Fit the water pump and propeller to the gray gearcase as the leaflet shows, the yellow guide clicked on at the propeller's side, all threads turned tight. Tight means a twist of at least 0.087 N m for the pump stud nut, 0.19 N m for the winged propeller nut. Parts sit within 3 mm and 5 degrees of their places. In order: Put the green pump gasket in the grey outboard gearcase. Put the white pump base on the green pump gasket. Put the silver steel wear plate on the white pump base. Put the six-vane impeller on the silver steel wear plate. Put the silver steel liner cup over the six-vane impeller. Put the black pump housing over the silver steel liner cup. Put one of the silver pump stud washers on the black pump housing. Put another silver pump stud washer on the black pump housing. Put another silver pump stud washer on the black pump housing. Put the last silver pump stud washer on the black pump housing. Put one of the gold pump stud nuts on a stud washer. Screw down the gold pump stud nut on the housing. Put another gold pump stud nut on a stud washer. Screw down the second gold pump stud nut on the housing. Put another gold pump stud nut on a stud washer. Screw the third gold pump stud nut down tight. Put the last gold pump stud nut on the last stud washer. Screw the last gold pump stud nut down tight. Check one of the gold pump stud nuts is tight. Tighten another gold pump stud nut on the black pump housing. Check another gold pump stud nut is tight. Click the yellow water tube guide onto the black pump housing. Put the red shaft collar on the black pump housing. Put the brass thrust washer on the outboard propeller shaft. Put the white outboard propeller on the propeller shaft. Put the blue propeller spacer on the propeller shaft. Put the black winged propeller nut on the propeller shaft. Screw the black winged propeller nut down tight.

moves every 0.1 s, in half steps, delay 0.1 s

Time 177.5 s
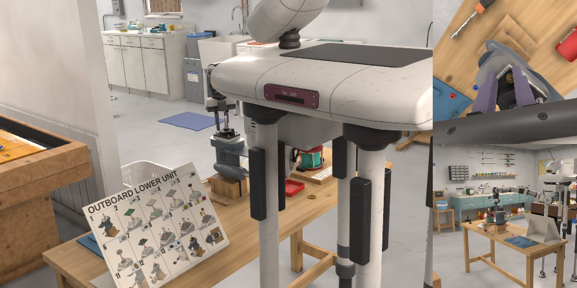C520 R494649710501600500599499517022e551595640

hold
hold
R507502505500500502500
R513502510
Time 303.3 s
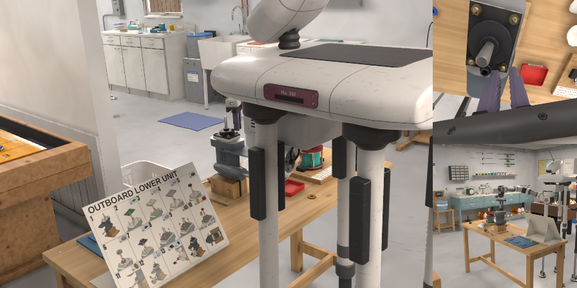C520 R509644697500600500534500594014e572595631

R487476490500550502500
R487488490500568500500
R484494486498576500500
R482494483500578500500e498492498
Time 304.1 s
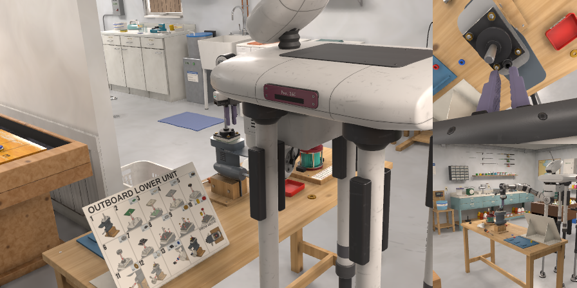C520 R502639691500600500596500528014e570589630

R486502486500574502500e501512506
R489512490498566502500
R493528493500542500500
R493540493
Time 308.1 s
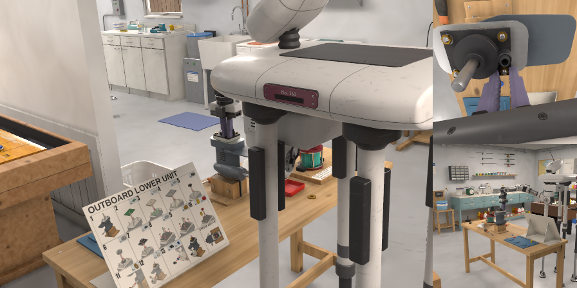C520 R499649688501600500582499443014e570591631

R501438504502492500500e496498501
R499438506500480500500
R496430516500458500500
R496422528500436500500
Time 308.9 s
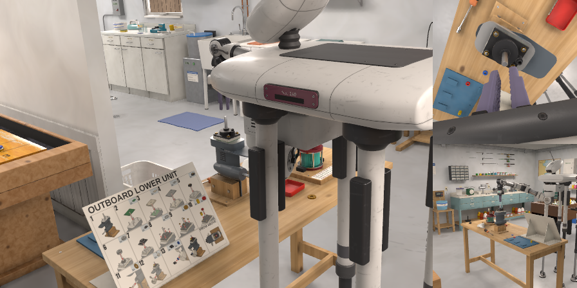C520 R497625700500600500600500502014e559589635

R492566559500448500500
R496592530502470500500
R501588510502488500500
R502562502502496500500
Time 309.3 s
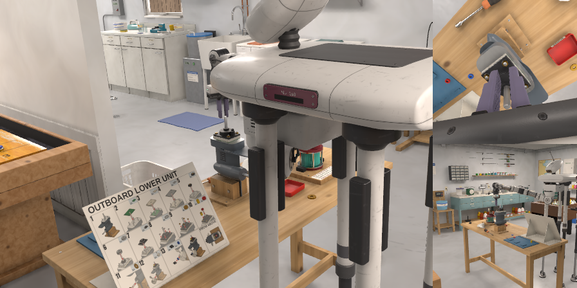C520 R496639710500600499594500533014e551597640

R498532500
R500512500
hold
hold
R498510498
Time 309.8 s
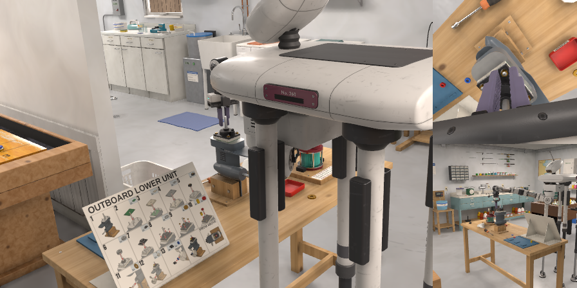C520 R496645710500600500594500534014e553601641

R497520496
R499524496
R500520498
R500512500
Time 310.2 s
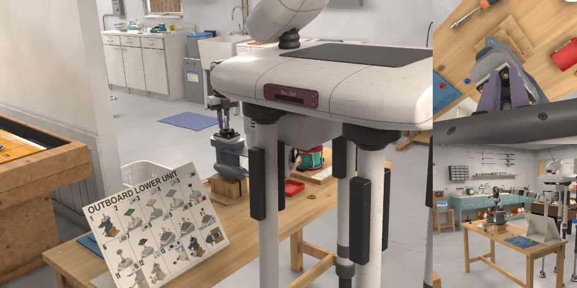C520 R496648710500600500594500534014e554602641

hold
hold
R498500500500500500486
hold
R500500500
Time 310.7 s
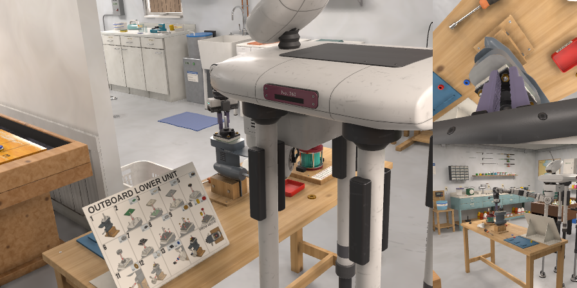C520 R495649710500600500594500534014e554603641

hold
hold
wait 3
R502500500500540500500
R504500501500574500500
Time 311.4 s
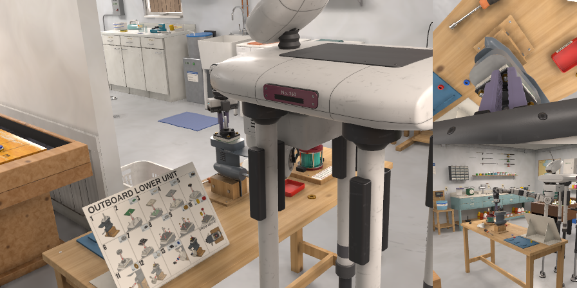C520 R495649710500600500594500534010e554603641

R504500501500562500500
hold
hold
hold
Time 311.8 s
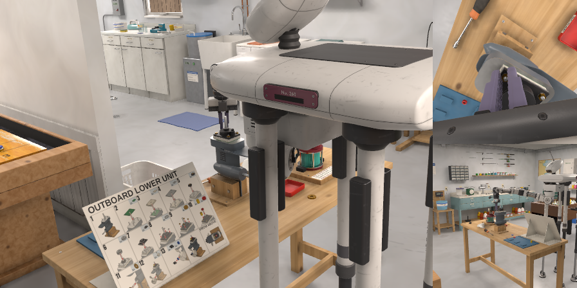C520 R496649710500600500600500498010e554602640

R500500500500500500510
R500500500500500500505
hold
hold
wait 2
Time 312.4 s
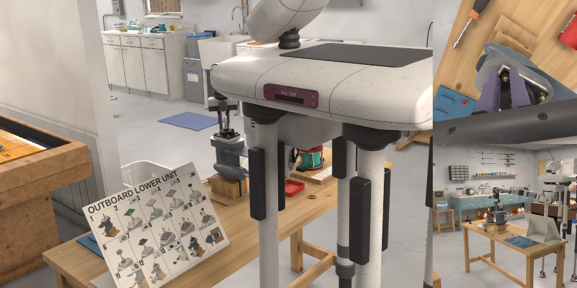C520 R496649710500600500600500498015e554602640

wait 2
R498500500500474500500
R498500500500448500500
R498500500500436500500
R498500500500440500485
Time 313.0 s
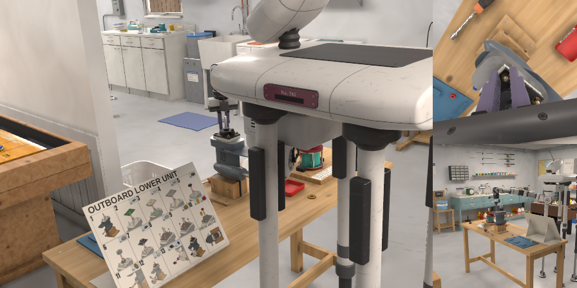C520 R496649710500600500598500521015e554602641

R498500500500460500500
hold
hold
hold
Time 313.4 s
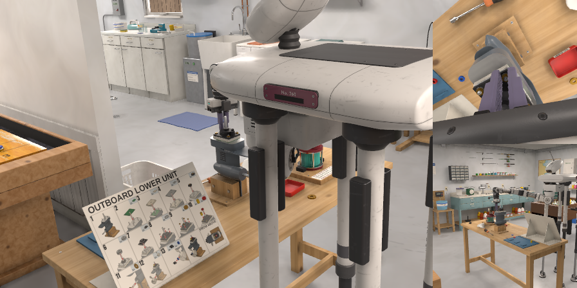C520 R495649710500600500590500544010e554603641

hold
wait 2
R502500500500530500500
R502500500500556500500
R502500500500546500500
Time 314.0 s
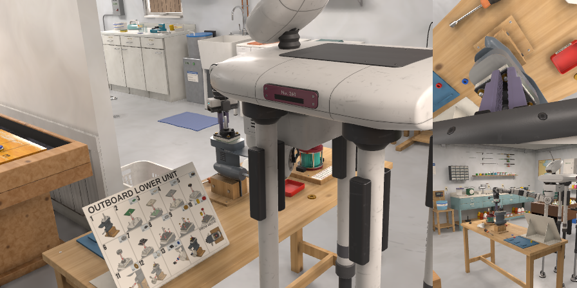C520 R495649710500600500595500531009e554603641

hold
hold
hold
R502500500500528500500
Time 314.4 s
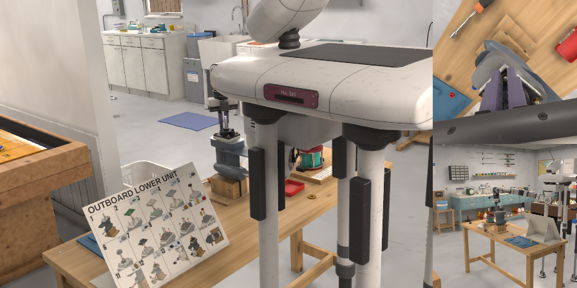C520 R496649710500600500598500518009e554602641

R502500500500550500500
R502500500500542500500
hold
hold
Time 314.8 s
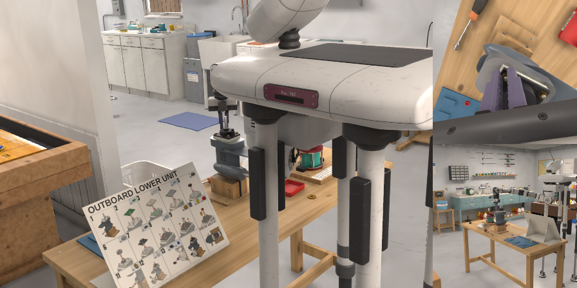C520 R496649710500600500600500494009e554602640

hold
R502500500500528500500
R502500500500552500500
R502500500500542500500
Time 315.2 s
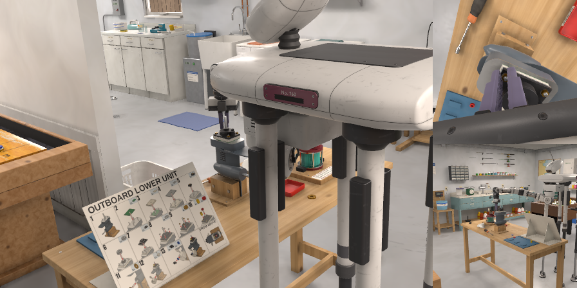C520 R496649710500600500598500482009e554601640

R502500498500518500500
hold
R500500500
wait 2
R500500500500500500510
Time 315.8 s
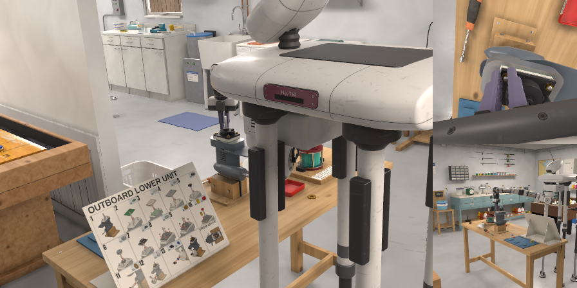C520 R496649710500600500595500469010e555601640

R500500500500500500505
hold
hold
hold
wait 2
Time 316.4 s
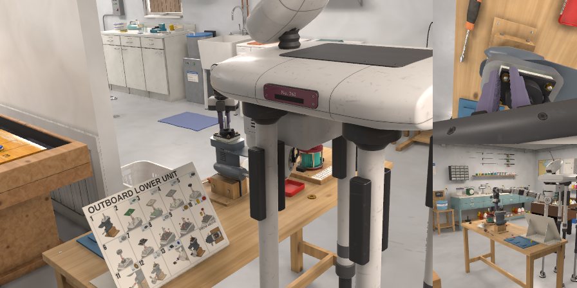C520 R496649710500600500595500469015e555601640

hold
R500478500
R500456498500498500500
R497454496500486500500
R491470493500470500500
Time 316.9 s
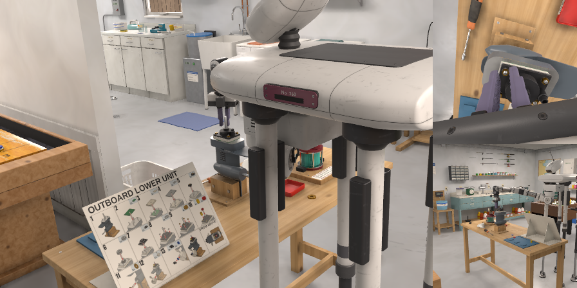C520 R496644709500600500595500470015e554599640

R487486490500448500500
R485496488500428500500
R485502488500418500500
R483502488500418500500
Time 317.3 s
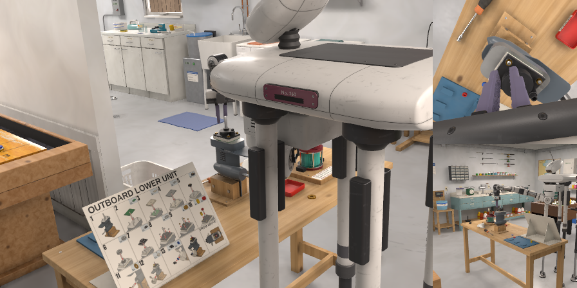C520 R494641707500600500599500511015e553598640

R482502485500418500500
R482502483500418500500
R484504486500418500500
R484504486500418500500
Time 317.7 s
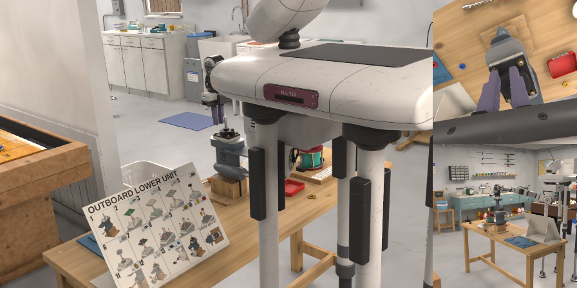C520 R490642704500600500577500564015e553599640

R485504488500420500500
R487506490500428500500
R491512491500448500500
R491516493500468500500
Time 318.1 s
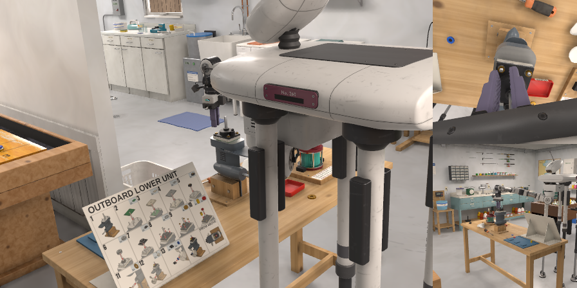C520 R487643702500600500533500594015e553601641

R495512495
hold
R500502500500500500500
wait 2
R502510498
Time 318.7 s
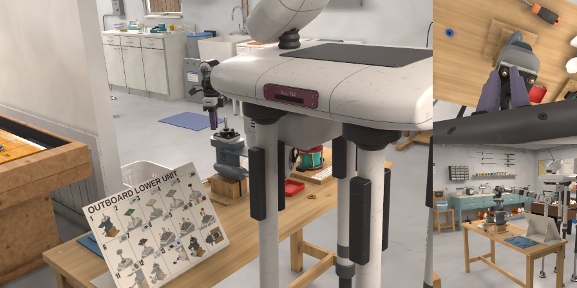C520 R486645701500600500524500597015e553602641

R503520496
R503524496
R500520500
hold
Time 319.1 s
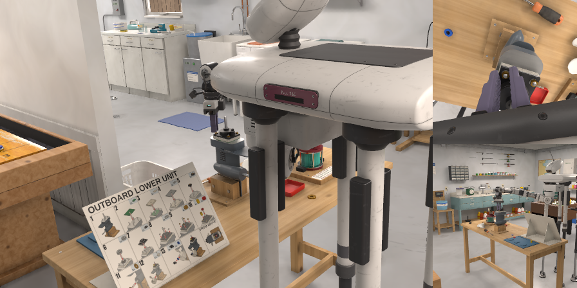C520 R487648701500600500524500597015e554604641

hold
hold
R500500500500500500485
hold
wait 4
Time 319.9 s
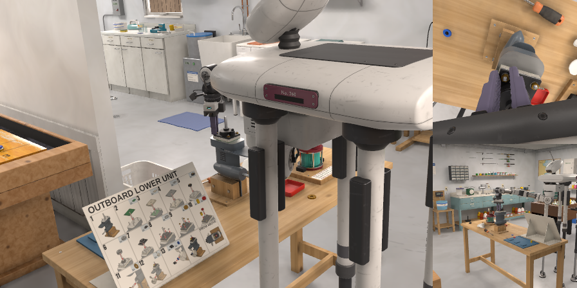C520 R487649701500600500524500597015e554604641

hold
hold
hold
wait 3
R502500502500526500500
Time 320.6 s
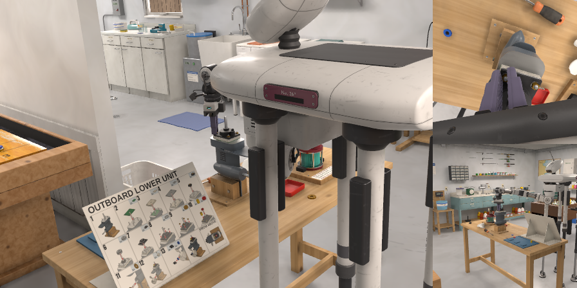C520 R487649701500600500525500597009e554604641

R501500504500550500500
R502500502500542500500
R500500502
hold
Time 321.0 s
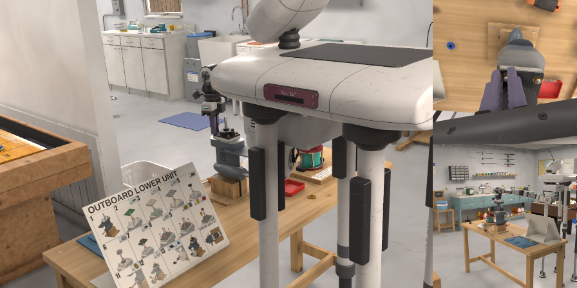C520 R487649701500600500546500589009e554604641

hold
R502500502500524500500
R502500502500542500500e500506502
R502500502500534500500
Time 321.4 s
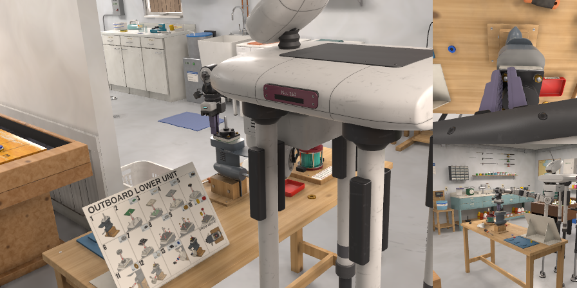C520 R487649701500600500555500584009e554603641

hold
hold
R500500502500502500510
R500500502500502500505
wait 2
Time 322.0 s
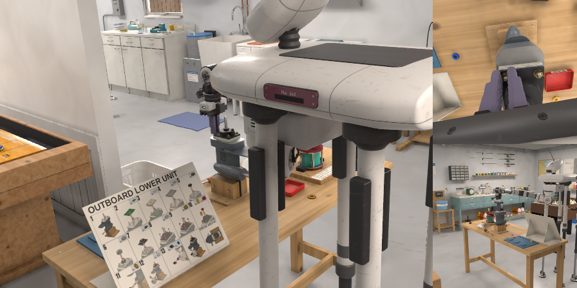C520 R487649701500600500563500578010e554604641

hold
hold
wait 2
Re499480496
Re497456490
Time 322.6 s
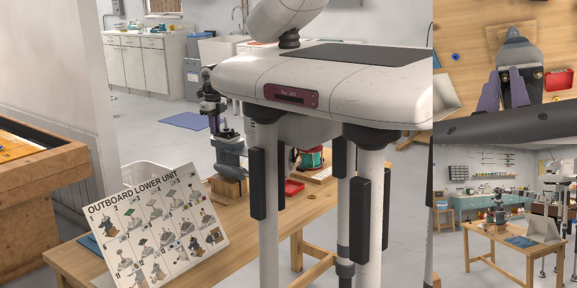C520 R487649701500600500563500577015e554604641

Re494438485
Re488434482
R500500498500498500500e482434482
Re478438481
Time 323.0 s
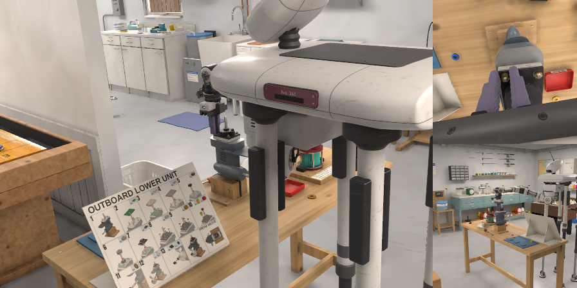C520 R487649701500600500563500577015e553593638

Re474440480
R500500500e470444480
Re472456484
hold
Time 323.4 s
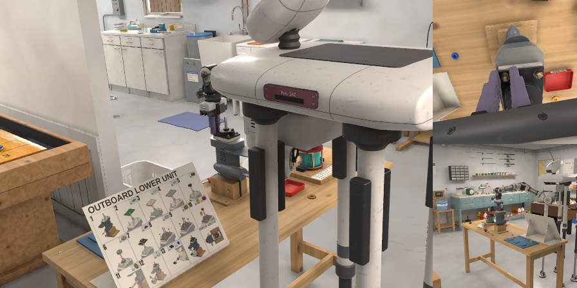C520 R487650701500600500563500578015e548581634

hold
hold
R500476500
R496458497500500500514e506500499
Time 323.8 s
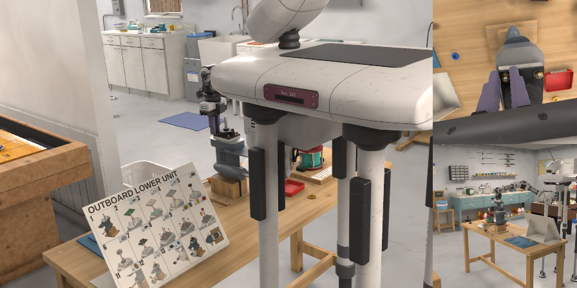C520 R487649701500600500563500578015e546578633

R482464482500502500500e514510504
R465494461e517524510
R442524438500502500500e518538517
R428546422500502500500e515560526
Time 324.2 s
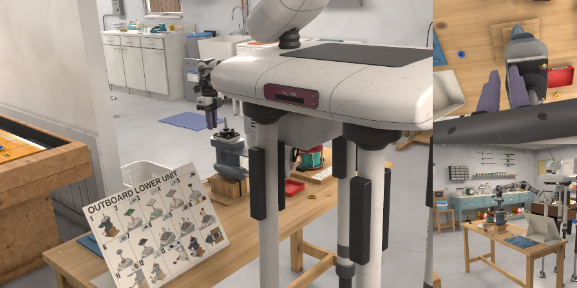C520 R483644697500600500563500577020e548580634

R418554415500502500500e504570531
R417554412500502500500e487552524
R417554412500504500500e470524516
R419554413
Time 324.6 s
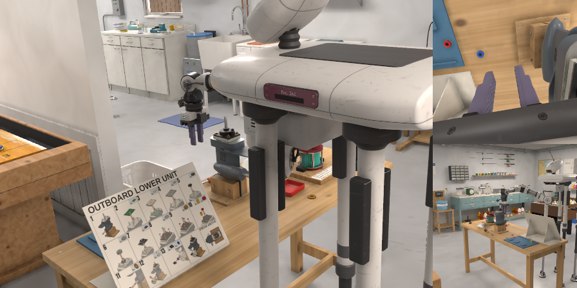C520 R468654680500600500565500576029e549592639

R419556413
R419556413498502502500
R419556413
R419554413500504502500
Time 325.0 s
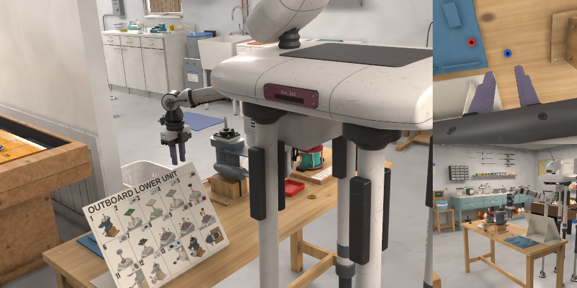C520 R451665662500600500566500575029e539594641

R419554413
R419556413500502500500
R419556413500502500500
R418556415500504500500
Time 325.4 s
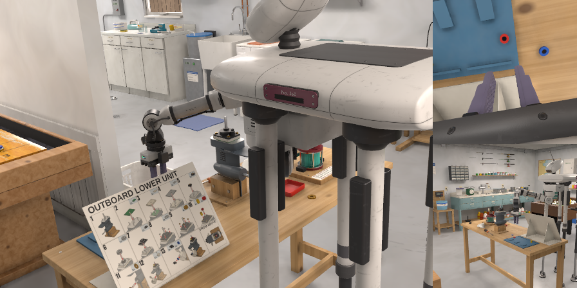C520 R435677644500600500568500574029e524598643

R419556413
R419554413500502500500
R419554413
R420554415500502502500
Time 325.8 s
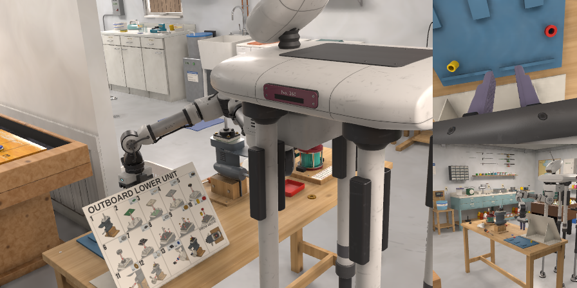C520 R418688626501600500569500572029e504604641

R426556420500504502500
R435554431
R454548450
R474540470
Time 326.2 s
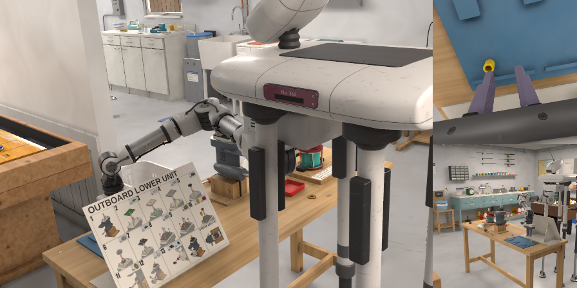C520 R403700609500600500571500571029e486612634

R489524489
R496510497
hold
hold
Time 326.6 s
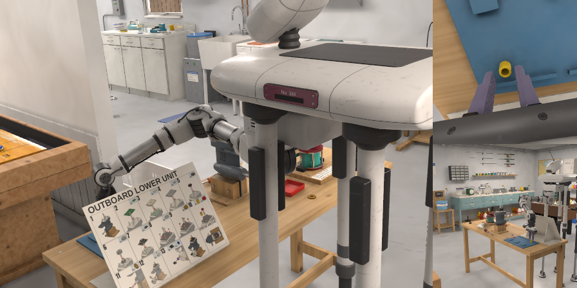C520 R399706605500600500571500571029e481616632

hold
hold
R500512498
R503526496
R503532496
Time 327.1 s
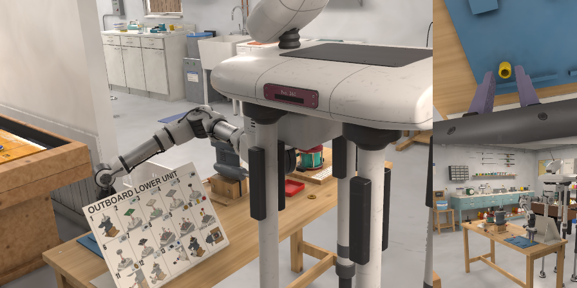C520 R400707605500600500571500571029e481616632

R500526498
R500514500
hold
hold
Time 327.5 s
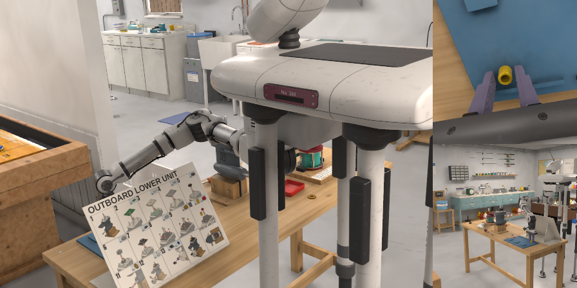C520 R400711605500600500571500571029e480619632

R500500500500500500471
hold
hold
hold
hold
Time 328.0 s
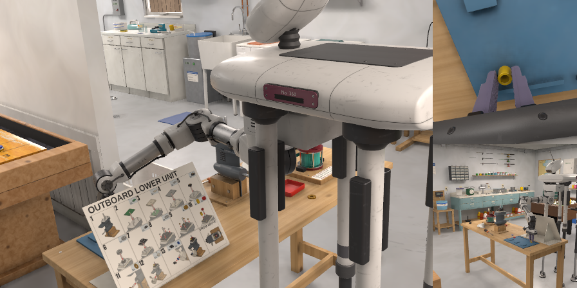C520 R400711605500600500571500571018e480619632

hold
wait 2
R507472507
R518446517
R545428538
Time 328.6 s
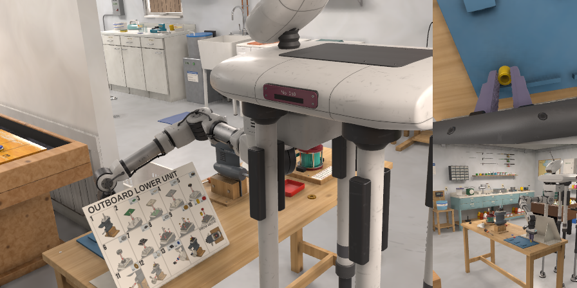C520 R401708606499600500571500571017e481618632

R571430558
R584432570
R587436572
R589438572
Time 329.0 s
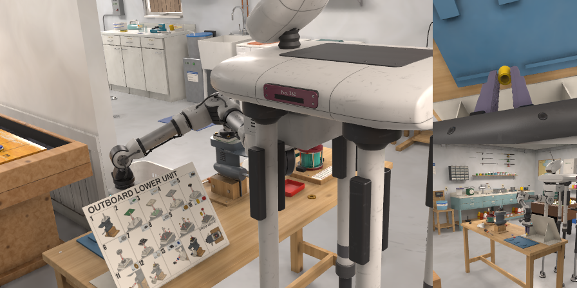C520 R415694618499600500571500571017e496608639

R589438574
R589436572
R587436572
R589438572
